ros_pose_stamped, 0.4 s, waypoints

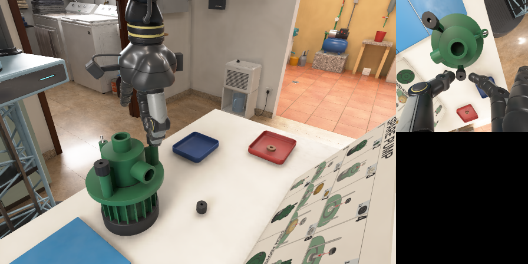R 659 -27 210, -4 3 -100, -71 70 5, 30, tips 0 -28 176, 30 122 159, 0 25 177, -30 124 157. Base. Camera 896 -412 467, -29 81 -51, 94 35 3
pose: {position: {x: 0.6586, y: -0.0267, z: 0.2104}, orientation: {x: 0.388, y: -0.921, z: -0.022, w: 0.011}}
gripper: {position: 0.0296}
thumb: {thumb_x: 0.0000, thumb_y: -0.0277, thumb_z: 0.1756}
index: {index_x: 0.0303, index_y: 0.1224, index_z: 0.1591}
middle: {middle_x: 0.0000, middle_y: 0.0252, middle_z: 0.1775}
ring: {ring_x: -0.0303, ring_y: 0.1244, ring_z: 0.1573}
base: {forward: 0.0000, left: 0.0000, turn_left: 0.000}

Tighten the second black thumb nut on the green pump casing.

pose: {position: {x: 0.6587, y: -0.0268, z: 0.2104}, orientation: {x: 0.387, y: -0.922, z: -0.022, w: 0.011}}
gripper: {position: 0.0191}
thumb: {thumb_x: 0.0000, thumb_y: -0.0263, thumb_z: 0.1757}
index: {index_x: 0.0303, index_y: 0.1252, index_z: 0.1564}
middle: {middle_x: 0.0000, middle_y: 0.0160, middle_z: 0.1785}
ring: {ring_x: -0.0303, ring_y: 0.1244, ring_z: 0.1574}
